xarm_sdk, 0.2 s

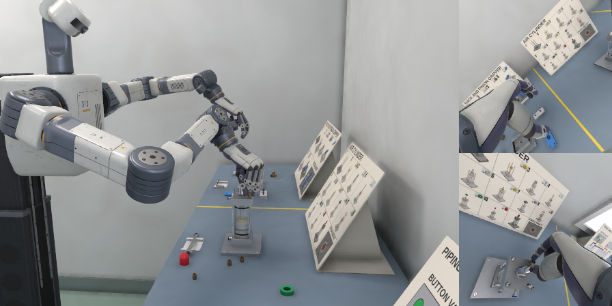R 583 -25 175, 0 0 -100, 95 -32 0, 0, tips 15 36 124, 16 57 125, 6 45 63, -10 42 57, -22 42 51. L 500 371 273, 0 0 -100, -98 17 0, 72, tips 15 -4 124, 23 -90 126, 6 -90 125, -10 -40 66, -21 -39 59. Base. Camera 629 -1146 517, -9 98 -20, 100 9 -1
right.set_servo_cartesian([582.6, -24.6, 174.6, -180.0, -0.1, 71.1])
right.set_gripper_position(0)
right.move_thumb(15.0, 36.2, 124.0)
right.move_index(16.0, 57.1, 124.9)
right.move_middle(6.4, 44.5, 63.3)
right.move_ring(-9.7, 41.6, 56.7)
right.move_little(-21.8, 41.6, 51.2)
left.set_servo_cartesian([499.6, 371.1, 272.5, -179.9, 0.0, -100.0])
left.set_gripper_position(635)
left.move_thumb(14.9, -3.5, 124.4)
left.move_index(23.3, -90.2, 125.6)
left.move_middle(5.8, -90.3, 125.4)
left.move_ring(-9.6, -39.7, 66.3)
left.move_little(-21.0, -38.6, 59.2)
base.move(0.0, 0.0, 0.0)

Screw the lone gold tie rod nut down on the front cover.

right.set_servo_cartesian([582.4, -25.9, 174.7, -179.9, 0.4, 74.6])
right.set_gripper_position(19)
right.move_thumb(15.0, 34.2, 124.0)
right.move_index(16.0, 61.1, 124.9)
right.move_middle(6.4, 43.5, 63.5)
right.move_ring(-9.8, 41.0, 56.9)
right.move_little(-21.1, 40.8, 51.9)
left.set_servo_cartesian([499.4, 370.3, 272.8, -179.9, 0.0, -100.0])
left.set_gripper_position(634)
left.move_thumb(14.9, -3.8, 124.4)
left.move_index(23.3, -90.2, 125.7)
left.move_middle(5.8, -91.0, 125.4)
left.move_ring(-9.6, -39.8, 66.5)
left.move_little(-20.9, -39.0, 58.4)
